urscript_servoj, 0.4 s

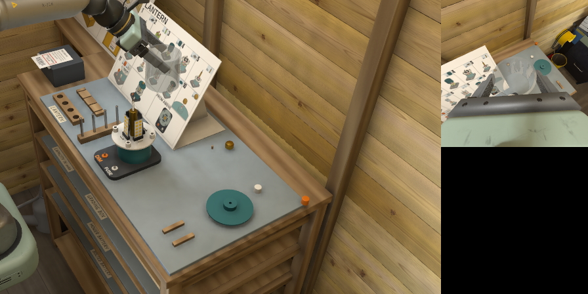R joints -6 -5 7 105 -38 49 56, 538 9 367, 64 -33 -70, -45 -89 2, 87. Torso joints 516. Camera -62 -975 1100, 48 58 -66, 81 -58 8
servoj([-0.1002, -0.0859, 0.1201, 1.8316, -0.6558, 0.8477, 0.9806])
rq_move(54)
set_torso([0.516])

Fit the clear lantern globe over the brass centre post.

servoj([-0.1715, -0.2539, 0.2808, 2.0125, -0.7215, 0.9530, 1.2327])
rq_move(63)
